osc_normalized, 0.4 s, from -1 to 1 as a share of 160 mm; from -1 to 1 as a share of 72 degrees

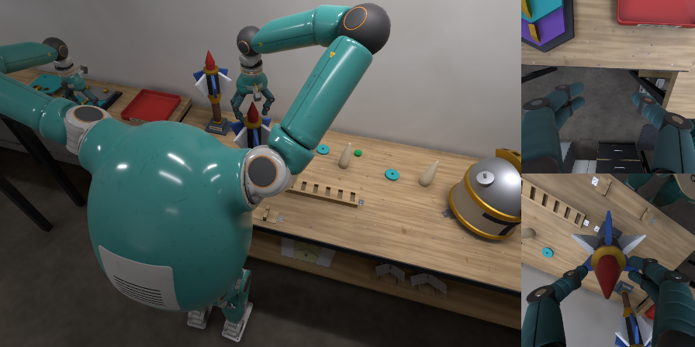R 338 -91 324, 3 1 -100, -54 84 -1, 58, tips 0 -38 145, 12 37 146, -12 37 147. L 333 574 198, 1 0 -100, 0 -100 0, 68, tips 0 43 146, 12 -42 147, -12 -42 147. Base. Camera -388 -339 948, 61 19 -77, 29 -96 0

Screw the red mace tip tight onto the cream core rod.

[0.016, 0.011, 0.343, 0.000, 0.000, 0.000, -0.11, 0.000, 0.000, 0.000, 0.000, 0.000, 0.000, 0.000, 0.000, 0.000, 0.000, 0.000, 0.000, 0.000, 0.000, 0.000, -0.07, 0.000, 0.000, 0.000, 0.000, 0.000, 0.000, 0.000, 0.000, 0.000, 0.000, 0.000, 0.000]
